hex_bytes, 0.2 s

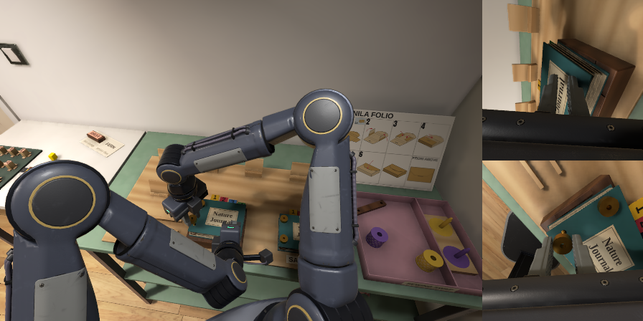R -142 585 346, 1 100 0, 63 0 78, 24. L -22 607 327, 5 56 83, -3 83 -56, 12. Base. Camera 714, 0 71 70, 100 0 0

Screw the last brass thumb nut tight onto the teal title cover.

80C8048B4800800800D03800800800800800800E28800800800
